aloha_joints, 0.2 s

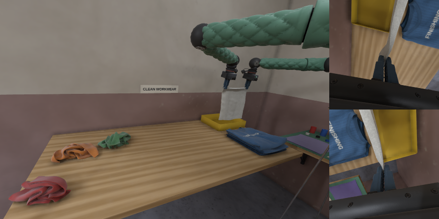R joints 82 50 -86 103 77 -84 -37, 816 -262 400, 14 0 -99, 99 0 14, 4. L joints 91 26 -99 96 82 -79 -18, 815 -11 401, 13 0 -99, -99 1 -13, 4. Torso joints 935. Base. Camera -76 928 531, 87 -40 -28, -40 -91 7
[1.594, 0.446, -1.729, 1.680, 1.437, -1.377, -0.321, 0.04, 1.423, 0.876, -1.506, 1.797, 1.348, -1.458, -0.639, 0.04, 0.935, 0.000, 0.000, 0.000]

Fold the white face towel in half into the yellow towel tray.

[1.593, 0.370, -1.732, 1.583, 1.446, -1.367, -0.339, 0.03, 1.424, 0.892, -1.503, 1.730, 1.355, -1.442, -0.720, 0.02, 0.933, 0.000, 0.000, 0.000]
